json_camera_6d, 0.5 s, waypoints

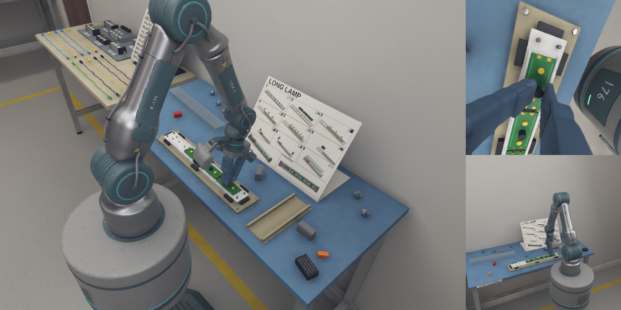R -22 87 1148, -18 84 51, -75 22 -62, 12. Base. Camera 853, 1 -77 -64
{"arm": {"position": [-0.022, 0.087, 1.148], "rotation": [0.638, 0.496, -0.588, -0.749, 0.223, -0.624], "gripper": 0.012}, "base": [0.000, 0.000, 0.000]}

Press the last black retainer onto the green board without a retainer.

{"arm": {"position": [-0.020, 0.090, 1.154], "rotation": [0.638, 0.497, -0.588, -0.749, 0.223, -0.624], "gripper": 0.010}, "base": [0.000, 0.000, 0.000]}
